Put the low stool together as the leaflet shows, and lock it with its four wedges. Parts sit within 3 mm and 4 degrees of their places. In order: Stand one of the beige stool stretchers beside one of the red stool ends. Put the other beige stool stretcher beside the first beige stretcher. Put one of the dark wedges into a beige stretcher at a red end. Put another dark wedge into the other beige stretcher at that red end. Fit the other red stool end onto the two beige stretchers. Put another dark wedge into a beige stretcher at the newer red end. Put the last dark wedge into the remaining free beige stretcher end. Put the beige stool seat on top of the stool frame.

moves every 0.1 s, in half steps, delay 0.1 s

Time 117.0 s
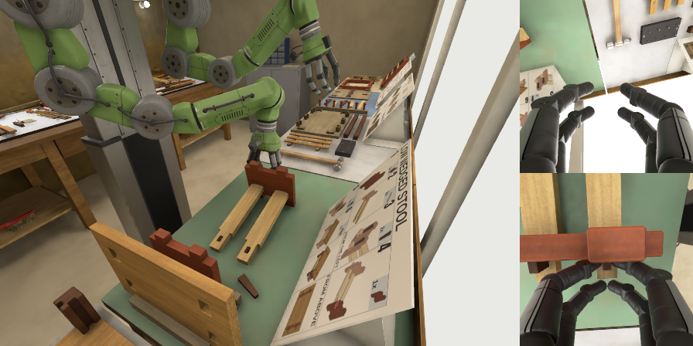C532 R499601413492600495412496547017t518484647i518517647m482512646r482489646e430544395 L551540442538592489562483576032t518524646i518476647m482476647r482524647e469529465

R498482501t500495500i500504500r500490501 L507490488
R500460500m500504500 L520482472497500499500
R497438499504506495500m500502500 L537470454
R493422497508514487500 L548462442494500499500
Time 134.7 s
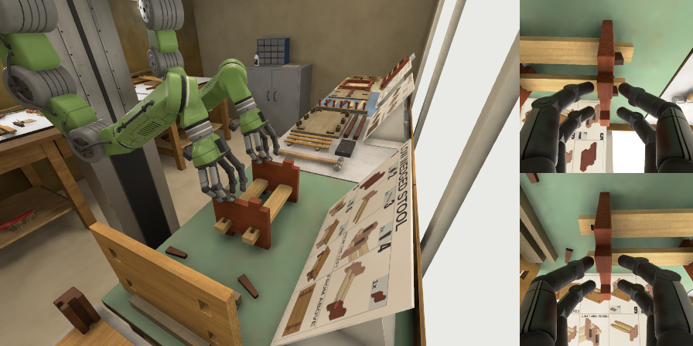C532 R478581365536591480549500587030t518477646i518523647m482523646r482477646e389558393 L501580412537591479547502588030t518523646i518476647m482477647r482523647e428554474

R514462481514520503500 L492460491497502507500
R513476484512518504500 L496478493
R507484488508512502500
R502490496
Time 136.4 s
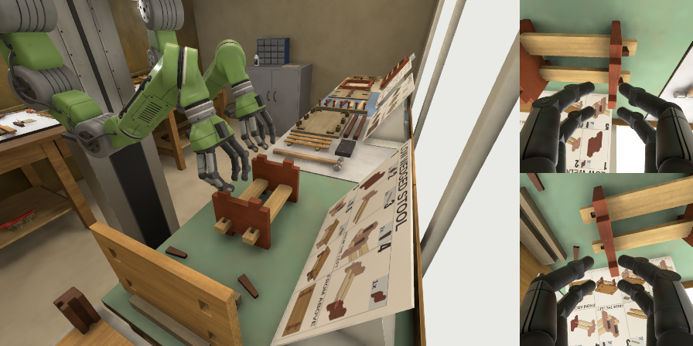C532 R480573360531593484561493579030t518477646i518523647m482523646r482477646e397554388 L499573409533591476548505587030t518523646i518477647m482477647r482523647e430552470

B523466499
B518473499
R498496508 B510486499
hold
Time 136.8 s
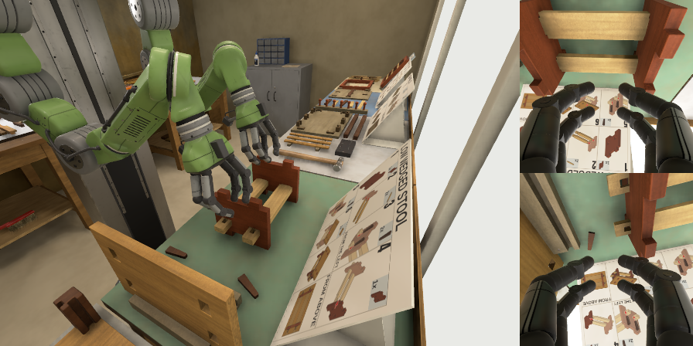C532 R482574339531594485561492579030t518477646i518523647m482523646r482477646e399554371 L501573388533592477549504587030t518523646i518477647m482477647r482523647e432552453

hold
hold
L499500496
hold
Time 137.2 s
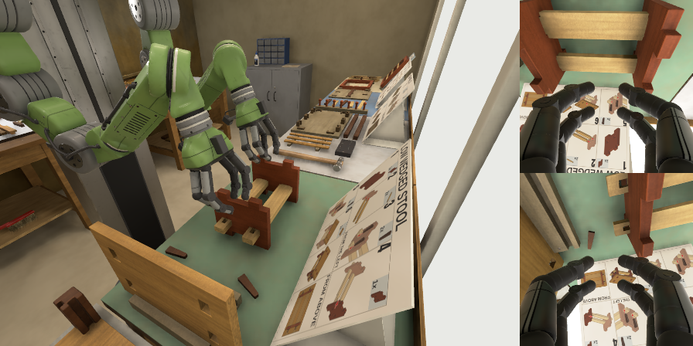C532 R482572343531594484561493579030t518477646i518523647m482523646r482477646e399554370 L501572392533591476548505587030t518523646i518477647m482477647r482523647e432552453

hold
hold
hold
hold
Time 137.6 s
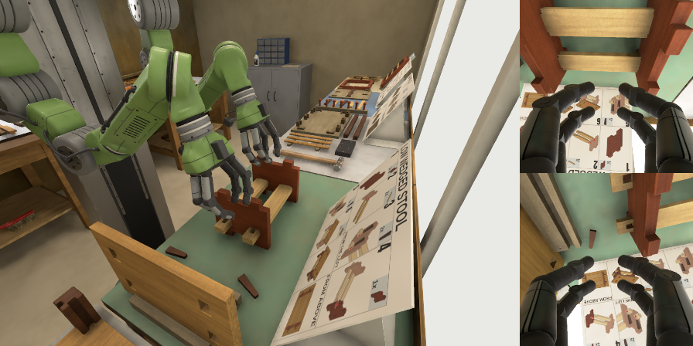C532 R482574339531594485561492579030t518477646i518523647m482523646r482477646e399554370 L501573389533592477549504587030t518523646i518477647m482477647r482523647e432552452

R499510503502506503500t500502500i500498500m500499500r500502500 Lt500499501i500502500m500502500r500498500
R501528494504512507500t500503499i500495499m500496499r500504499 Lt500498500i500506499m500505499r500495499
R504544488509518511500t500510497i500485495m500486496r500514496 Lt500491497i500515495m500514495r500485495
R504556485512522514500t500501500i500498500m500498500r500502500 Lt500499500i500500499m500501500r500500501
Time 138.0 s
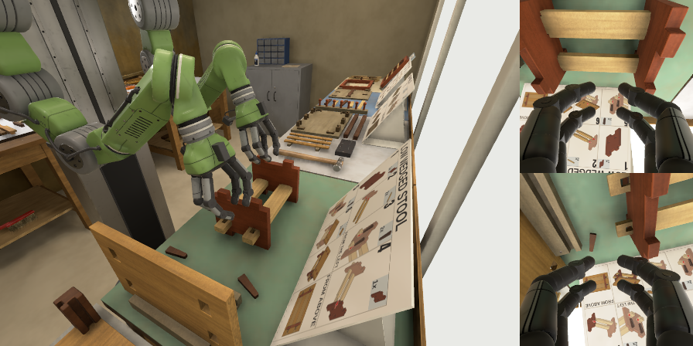C532 R482577340527595485566493575024t518480646i518519646m482520646r482480646e401554369 L501573390533591476549505587024t518521646i518481646m482480646r482519646e432552453

R504560485512526514500t500497502i500504502m500503502r500496502 Li500495501r500504501
R504562488512528514500t500495502 Lr500507502
R502562489512528514500i500504501 Lm500497501
R502562489513526516500r500499500
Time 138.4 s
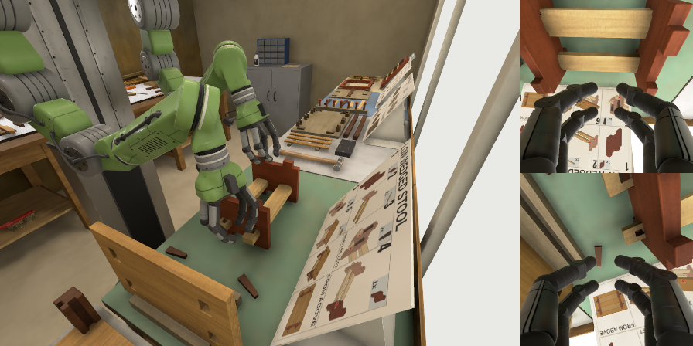C532 R483591336514599490580495560025t518479647i518520647m482520647r482480647e406553366 L501573390533591477549505587025t518520647i518480646m482480646r482520646e432552453

R504560488512524514500m500501500
R504554488511524512500
R502542492508518509500
R501526494506512506500
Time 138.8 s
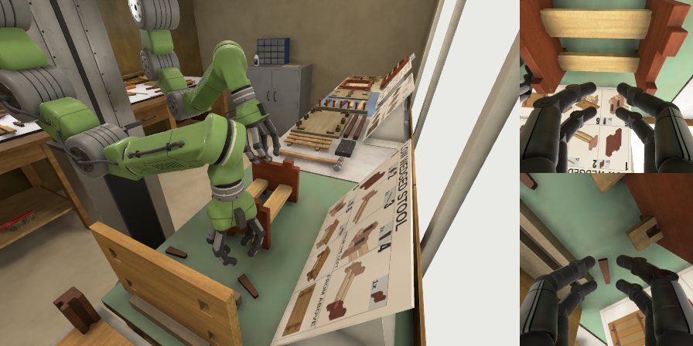C532 R484604334501600498590500544026t518479647i518521647m482521647r482479647e412552363 L501573390533591477549505587025t518520647i518479646m482480646r482521646e432552453

R498512497
hold
hold
hold
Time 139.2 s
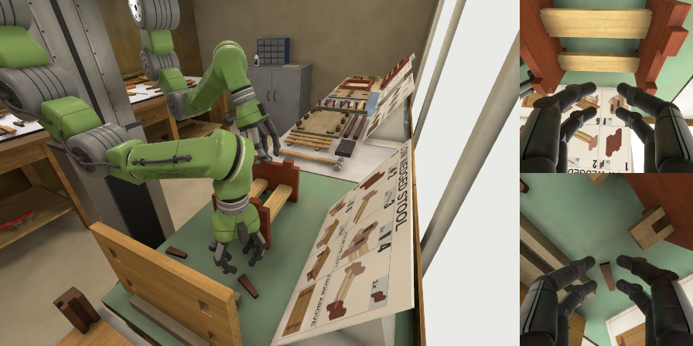C532 R484607333500600500591500541026t518479647i518521647m482521647r482479647e412552362 L501573390533591477549505587025t518520647i518479646m482479646r482521646e432552453

hold
hold
R500498500
L499498498
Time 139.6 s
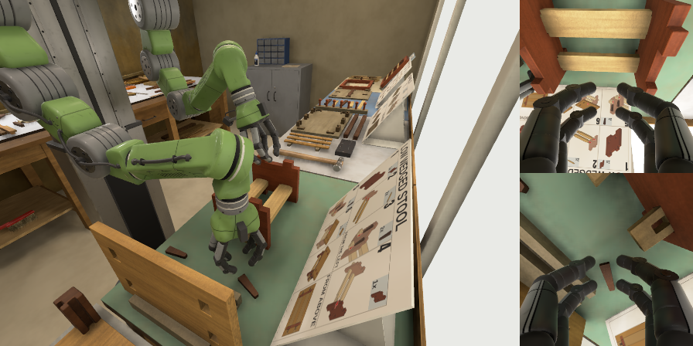C532 R484607333500600499591500541026t518479647i518521647m482521647r482479647e413552362 L501573390533591477549505587025t518520647i518479646m482479646r482521646e432552453

hold
hold
hold
R499514498
R499532498500502500500
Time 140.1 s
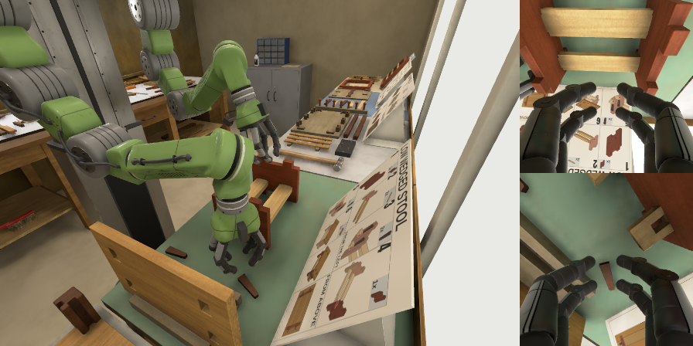C532 R484606333500600499591500541026t518479647i518521647m482521647r482479647e413552362 L501573389533591477549505587025t518520647i518479646m482479646r482521646e432552452

R498540497
R499540498
R497534499502500499500
R498524501
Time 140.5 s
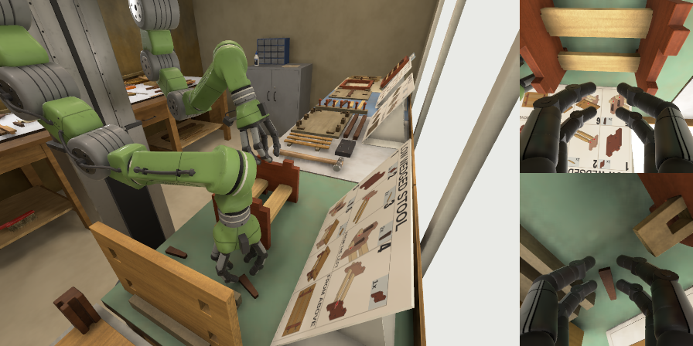C532 R484615333499600500592501540026t518479647i518521647m482521647r482479647e413552362 L501573389533591477549505587025t518520647i518479646m482479646r482521646e432552452

R498512501
hold
hold
Rt500505500i500495500m500495500r500505500
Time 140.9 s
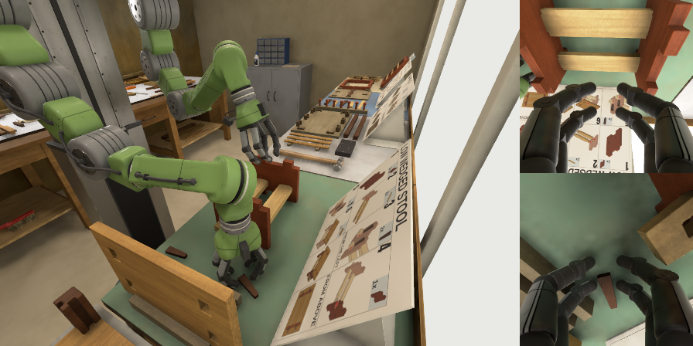C532 R484618333500600500592500540026t518479647i518521647m482521647r482479647e413553362 L501573390533591477549505587025t518520647i518479646m482479646r482521646e432552452

hold
Rt500506500i500495500m500495500r500505500
Rt500505500i500495500m500495500r500505500
Rt500505500i500495500m500495500r500505500
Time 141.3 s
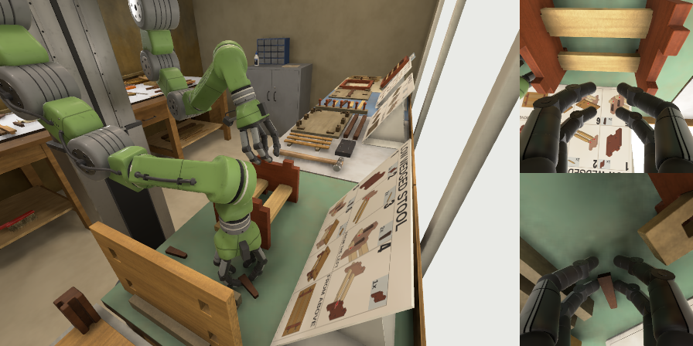C532 R484618333500600500592500540017t518484647i518516647m482516647r482483647e413553362 L501573390533591477549505587025t518520647i518479646m482479646r482521646e432552452

Rt500505500i500495500m500499500r500501500
Rt500505500i500495500
Rt500505500i500495500m500500499r500500499
Rt500505500i500494500
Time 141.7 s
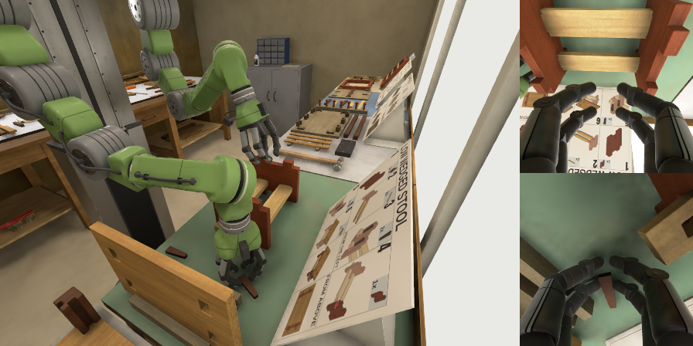C532 R484618333500600500592500540004t518491647i518511647m482516647r482484647e413553362 L501573390533591477549505587025t518520647i518479646m482479646r482521646e432552452

Rt500501499i500499499m500498499r500502499
Rt500506496i500491495m500489496r500511496
Rt500512493i500482490m500480492r500520492
R497500499t500515491i500477487m500475488r500525488
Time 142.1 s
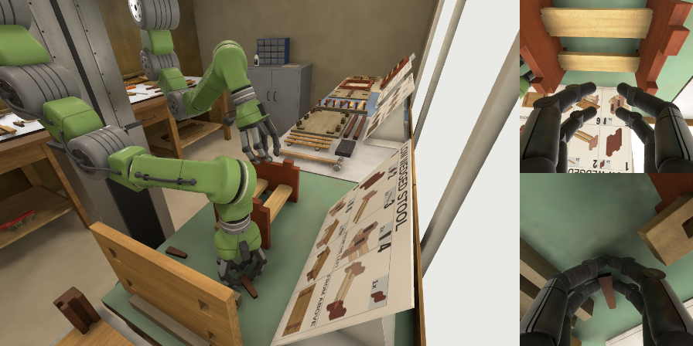C532 R484618333500600500592500540000t518494646i518507646m482515646r482485646e413553362 L501573390533591477549505587025t518520647i518479646m482479646r482521646e432552452

Rt500514493i500478488r500524489
Rm500476489
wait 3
Rt501508496i500488494m500485494r500515494
Rt501500499i500498499m500495498r500505498
Rt500499500i500499500m500496499r500504499
Ri500499500
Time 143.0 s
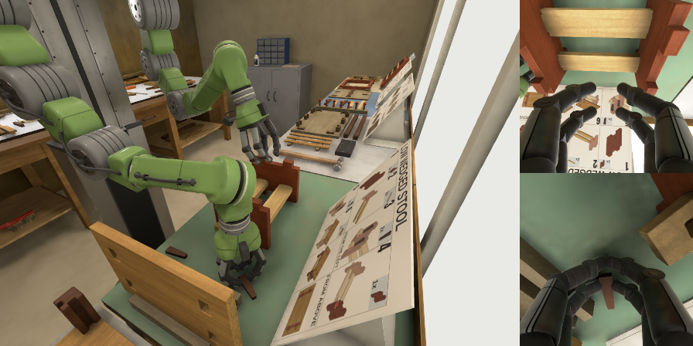C532 R484618332500600500592500540000t519494645i518506645m482514646r482485646e413553362 L501573390533591477549505587025t518520647i518479646m482479646r482521646e432552452

hold
Ri500498499
Rt500507496i500490495m500487495r500513495
Rt500513493i500481489m500478490r500522490
Rt500512494i500483491m500479491r500521491
Rt500504498i500494497m500489496r500510496
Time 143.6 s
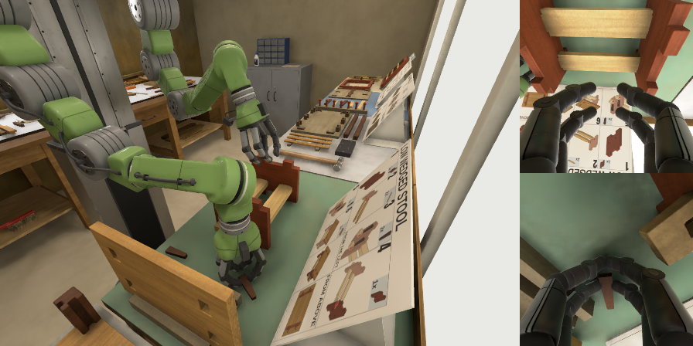C532 R484618332500600500592500540000t518495645i518505645m482514646r482486646e413553362 L501573390533591477549505587025t518520647i518479646m482479646r482521646e432552452

Rt500499500i500501500m500496499r500504499
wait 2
Rt500503499i500495498m500491497r500509497
Rt500510496i500486494m500482493r500518493
Rt500514492i500480489m500475488r500525488
Rt500507497i500489495m500484494r500516494
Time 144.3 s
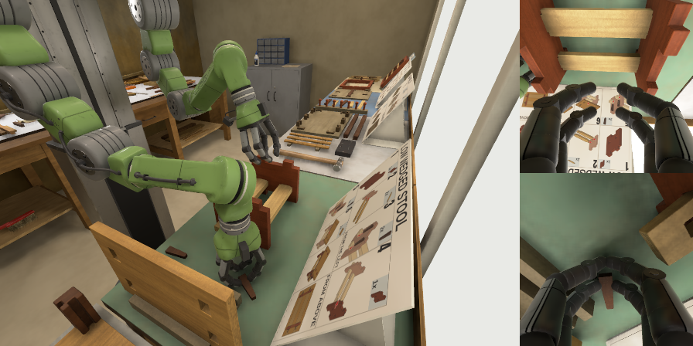C532 R484618332500600500592500540000t518495645i518505645m482514646r482486646e413553362 L501573390533591477549505587025t518520647i518479646m482479646r482521646e432552452

Rt500499500i500500499m500495498r500505498
Rt500498501i500501501m500496499r500504499
Rt500499500
hold
Rt500506497i500491496m500487495r500513495
Rt500512493i500483490m500478490r500522490
Rt500514492i500481488m500476488r500525488
Rt500506497i500491495m500485494r500515494
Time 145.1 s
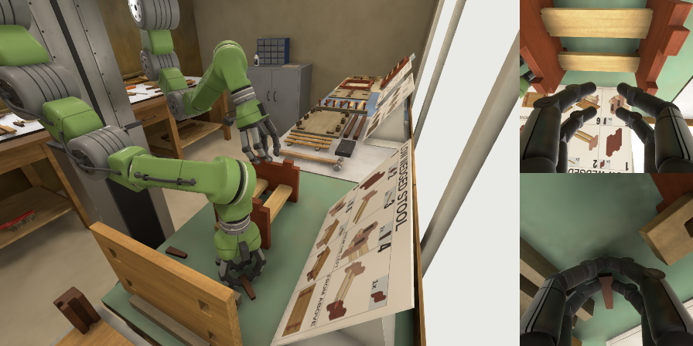C532 R484618332500600500592500540000t518494644i518505644m482514646r482486646e413553362 L501573390533591477549505587025t518520647i518479646m482479646r482521646e432552452

Rt500499501i500501501m500495499r500505499
Rt500498501i500503501m500496499r500504499
hold
Rt500502499i500497499m500491497r500508497
Rt500509495i500487493m500482492r500518492
Rt500514493i500480489m500475488r500524488
Rt500510495i500486492m500479491r500520491
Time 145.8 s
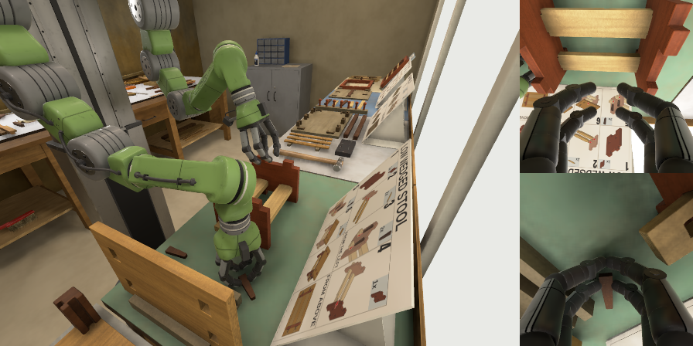C532 R484618332500600500592500540000t518495644i518505644m482514646r482486646e413553362 L501573390533591477549505587025t518520647i518479646m482479646r482521646e432552452

R500500500500496500500t500502499i500496498m500490496r500510496
R503498501500490500500t500497501i500502501m500496499r500504499
R507496500500482500500i500502501
R512496499500474500500
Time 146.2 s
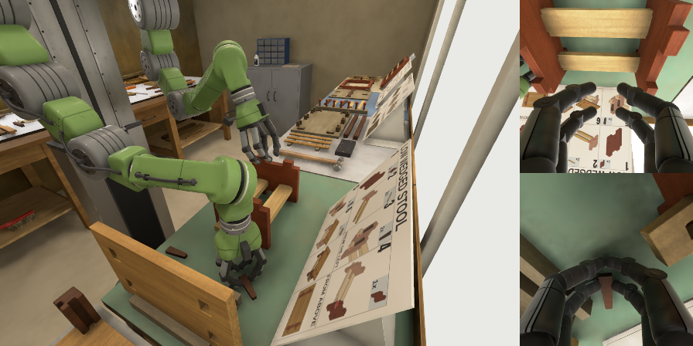C532 R485618332500600500588500547000t518492645i518507645m482514646r482485646e413552362 L501573390533591477549505587025t518520647i518479646m482479646r482521646e432552452

R514496500500468500500t500506498i500492497m500487495r500514495
R514496500500468500500t500513494i500483491m500478490r500522490
R512498499500474500500t500514493i500481489m500476488r500525488
R507498500500480500500t500506497i500490495m500485493r500515493
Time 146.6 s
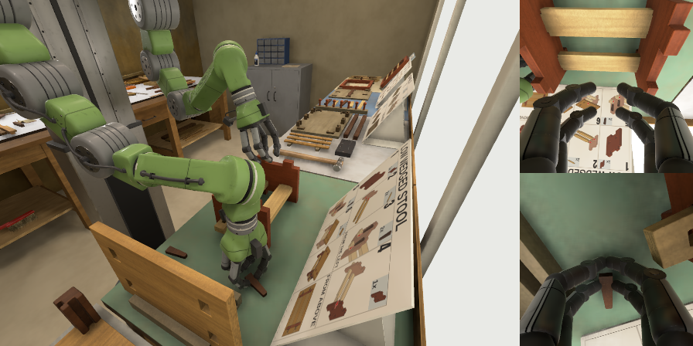C532 R488618332499600500576500565000t518495644i518505644m482513646r482486646e417550361 L501573389533591477549505587025t518520647i518479646m482479646r482521646e432552452

R504500502500488500500t500499500i500501500m500495498r500505498
Rt500498501i500502501m500496499r500504499
hold
hold
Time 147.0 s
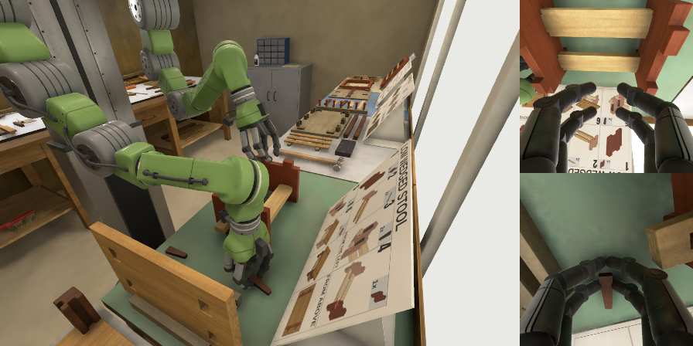C532 R489618332499600500573500569000t518493645i518507645m482514647r482485647e417550360 L501573390533591477549505587025t518520647i518479646m482479646r482521646e432552452

Rt500507497i500490496m500486494r500515494
Rt500513493i500481490m500477489r500523489
Rt500512494i500483491m500478490r500522490
Rt500504499i500494498m500489496r500511496
Rt500498501i500502501m500496499r500504499
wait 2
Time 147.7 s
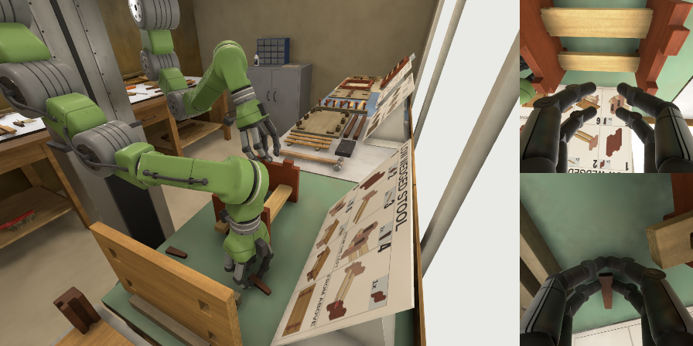C532 R489618332499600500573500569000t518493645i518506645m482514646r482485646e417550360 L501573390533591477549505587025t518520647i518479646m482479646r482521646e432552452

Rt500502499i500497499m500492497r500508497
R498498501t500509496i500488494m500483493r500517493
Rt500515492i500480489m500476488r500525488
Rt500511495i500485492m500480491r500521491
Rt500503499i500495498m500490496r500510496
Rt500498501i500502501m500496499r500504499
Rt500494501i500506502m500498499r500502499
Rt500488501i500512502m500503500r500498500
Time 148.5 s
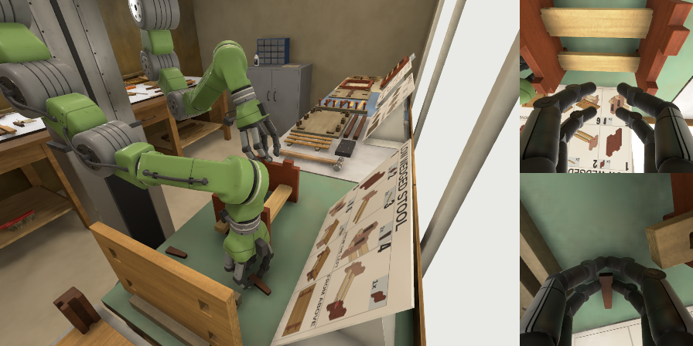C532 R489618332499600500573500569000t518493645i518506645m482514646r482485646e417550360 L501573390533591477549505587025t518520647i518479646m482479646r482521646e432552452

Rt500485501i500515502m500506500r500495500
Ri500512501m500506500r500494500
hold
R498496501t500499500i500502500r500498500
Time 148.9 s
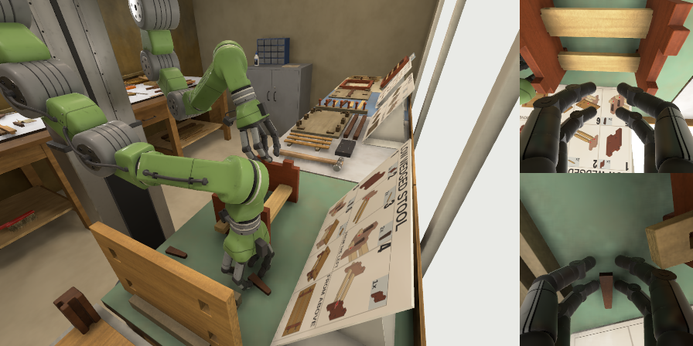C532 R489618332499600500573500569028t518477646i518521647m482520647r482480647e417550360 L501573390533591477549505587025t518520647i518479646m482479646r482521646e432552452

R498482501
R500466500499498498500t500501500
R513466487496494493500i500499500
R528478474492490491500
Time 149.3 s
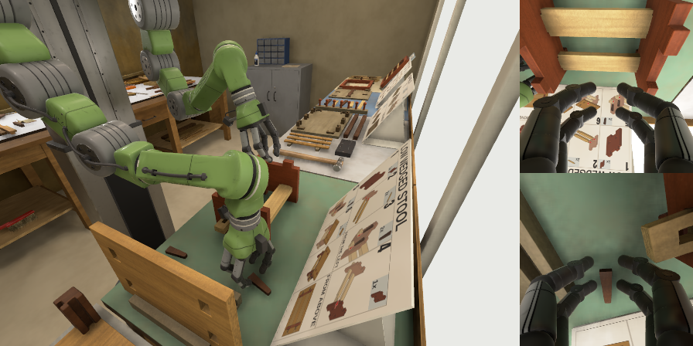C532 R489613332501600500572500569029t518477646i518523647m482521647r482479647e417549360 L501573389533591477549505587025t518520647i518479646m482479646r482521646e432552452

R542488465488486486500
R545496463486486486500t500501500i500499500
R537508468488488489500
R527516475491490489500
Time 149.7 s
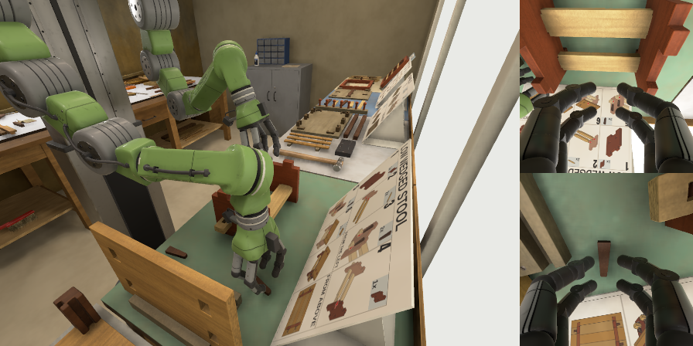C532 R499611324510599492565500576027t518478646i518521647m482521647r482479647e421546358 L501573389533591477549505587025t518520647i518479646m482479646r482521646e432552452

R511526488
R502528496
R498518501
hold
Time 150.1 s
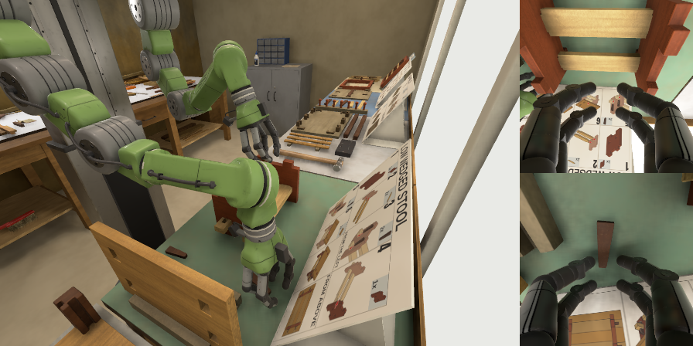C532 R501616321513599489562500578026t518479646i518521647m482521647r482479647e422546358 L501573390533591477549505587025t518520647i518479646m482479646r482521646e432552452

hold
R494502499500506500500
R493502497500512500500
R492502496500514500500
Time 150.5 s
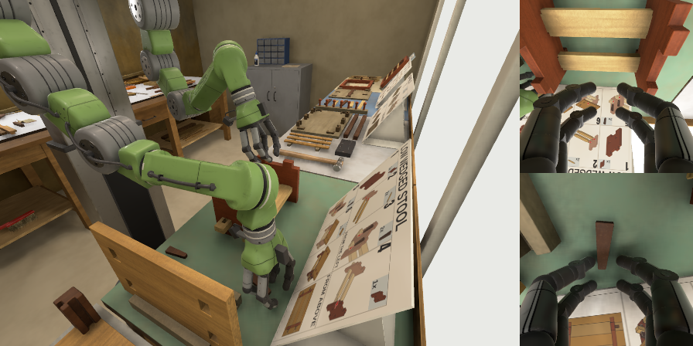C532 R501617321513599489565500576026t518479646i518521647m482521647r482479647e422546358 L501573390533591477549505587025t518520647i518479646m482479646r482521646e432552452

R492502496500514500500
hold
hold
hold
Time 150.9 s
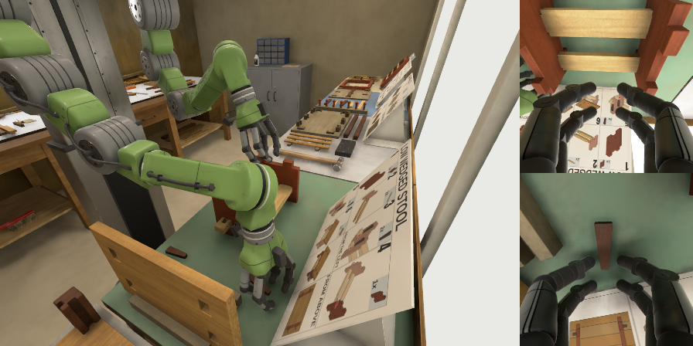C532 R501617321513599489570499571027t518479646i518521647m482521647r482479647e422546358 L501573390533591477549505587025t518520647i518479646m482479646r482521646e432552452

Rt500504500i500495500m500495500r500505500
hold
Rt500504500i500495500m500495500r500505500
Rt500504500i500495500m500495500r500505500
Rt500504500i500495500m500495500r500505500
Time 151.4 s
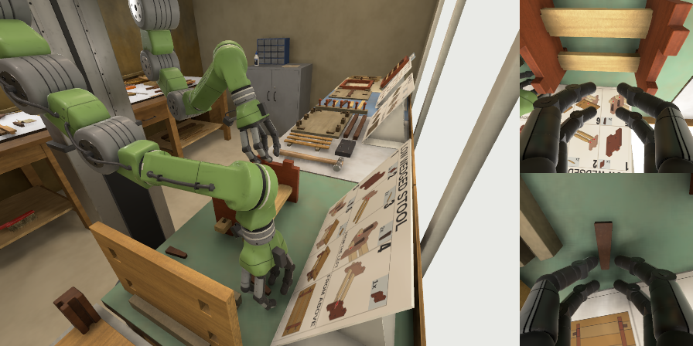C532 R501617321513599489570499571019t518483646i518518647m482516647r482484647e422546358 L501573390533591477549505587025t518520647i518479646m482479646r482521646e432552452

Rt500504500i500495500m500495500r500505500
Rt500504500i500495500m500495500r500505500
Rt500504500i500495500m500495500r500505500
Rt500499500i500499500m500495500r500505500
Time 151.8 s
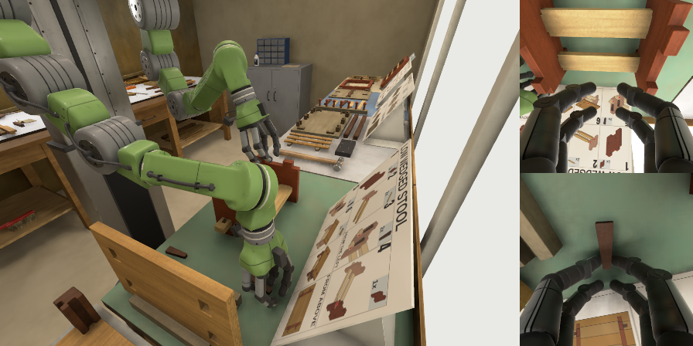C532 R501617321513599489570499571011t518487647i518514647m482511647r482489647e422546358 L501573390533591477549505587025t518520647i518479646m482479646r482521646e432552452

Rm500495500r500505500
Rt500507497i500489496m500492496r500508496
Rt500515494i500480491m500484491r500516491
Rt500518492i500474487m500478486r500522486
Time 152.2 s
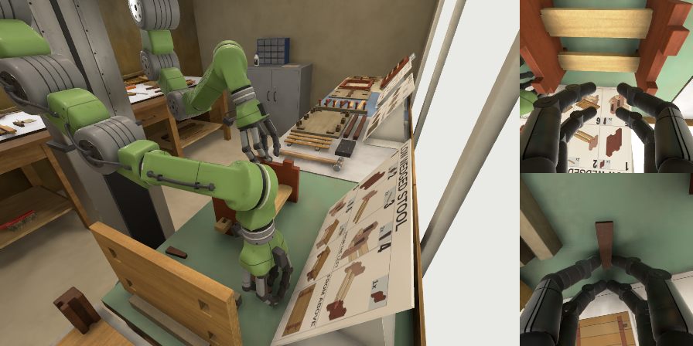C532 R501617321513599489570499571010t518487646i518513647m482506647r482494647e422546358 L501573390533591477549505587025t518520647i518479646m482479646r482521646e432552452

hold
R494490502m500479488r500521488 L493498497501504497500
R490472507499502503500 L486496493503508493500
R481456511503504508500 L477496487505516489500
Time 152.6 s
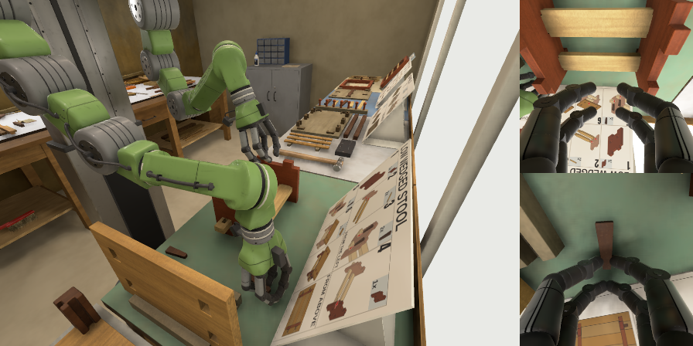C532 R500615321512599488571500571007t518489646i518512646m482505645r482495645e421547358 L500573389534591476551503586025t518520647i518479646m482479646r482521646e431552453

R466454518510510515500 L468494481506522484500
R455460523514514522500 L462494475507526481500
R449466524518516527500 L461494473508530480500
R447472525519516528500 L463494474508530480500
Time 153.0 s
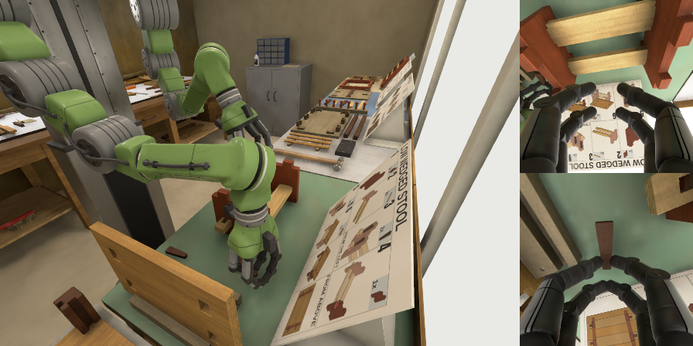C532 R492607325500600495575503566007t518489646i518512646m482505645r482495645e421546358 L494571384540588475564493577025t518520647i518479646m482479646r482521646e428553454

R447474525517514529500 L463494474508530480500
R446474527517514529500 L461494473507530478500
R447474525519516528500 L462496475507528478500
R449476524519516528500 L463496477508530480500
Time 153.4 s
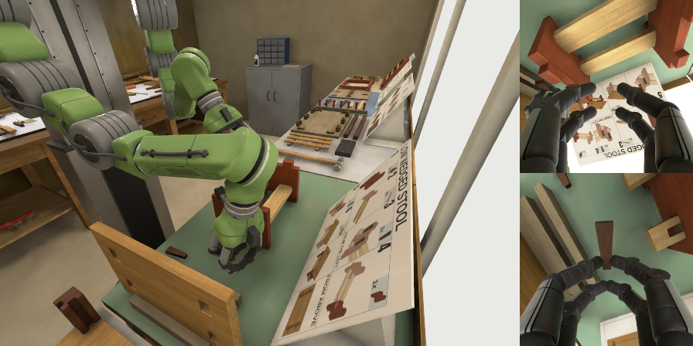C532 R479601331479597511581512557007t518489646i518512646m482505645r482495645e422542356 L486570377549582470578475558026t518520647i518479646m482479646r482521646e423554457

R452478522518514527500 L465498476508530480500
R460480519516512523500 L465500476507530481500
R471486514509510518500e508460490 L465500476507530481500e496506508
R482490509505506511500e507476496 L463502477507530478500e491504516
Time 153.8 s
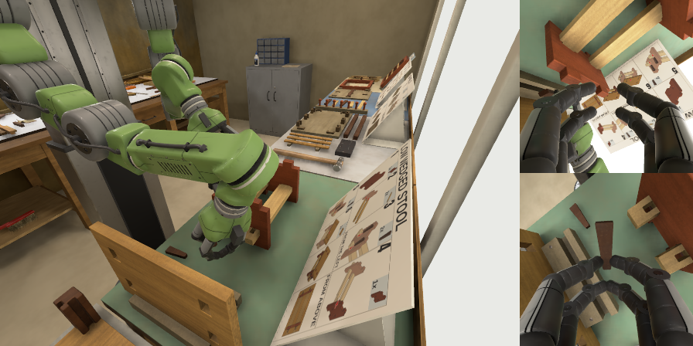C532 R471597335465591523584519551007t518489646i518512646m482505645r482495645e423535354 L478570372553577464584460537026t518520647i518479646m482479646r482521646e421555460

R491494504503502505500 L463504477507530478500
L464508478508530480500
L466506477507528481500
L466508477506530479500
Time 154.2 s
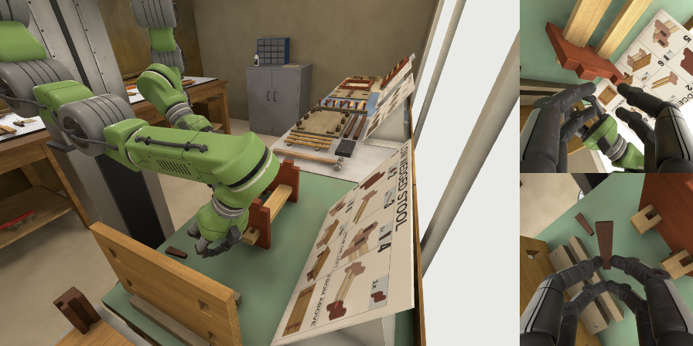C532 R470597336463590525584521550007t518489646i518512646m482505645r482495645e423534354 L471571366556571457582446517026t518520647i518479646m482479646r482521646e420556463

L467512479507530478500
L468514481508530480500
L468516481508530480500
L469520482507530481500
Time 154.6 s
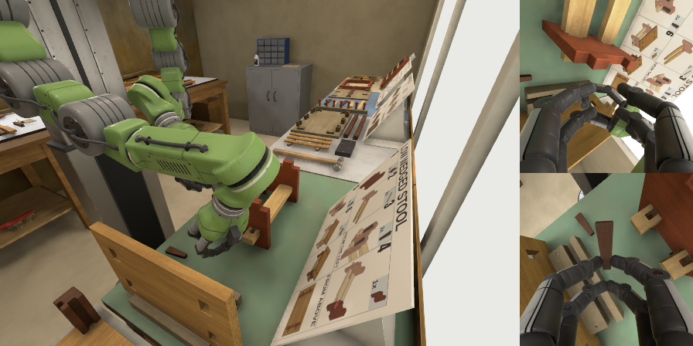C532 R470597336463590525584521550007t518489646i518512646m482505645r482495645e423534354 L465574362556566449576435498026t518520647i518479646m482479646r482521646e419557465

L469524482507530481500
L472526483508530480500
L472526483507530478500
L473528482507530478500
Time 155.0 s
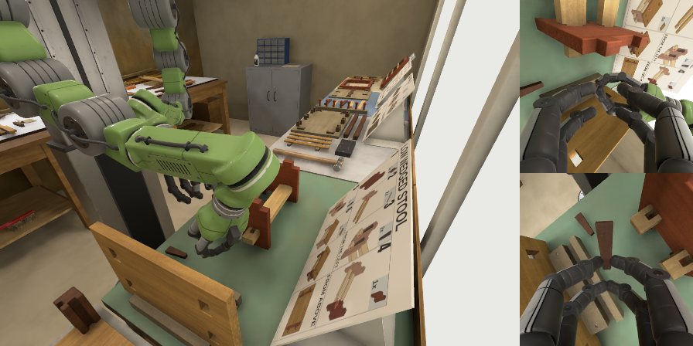C532 R470597336463590525584521550007t518489646i518512646m482505645r482495645e423534354 L459579357553561441562425478026t518520647i518479646m482479646r482521646e419558469

L476530478507528481500
L486532471506524484500
L501534466502516489500
L513532465501510494500
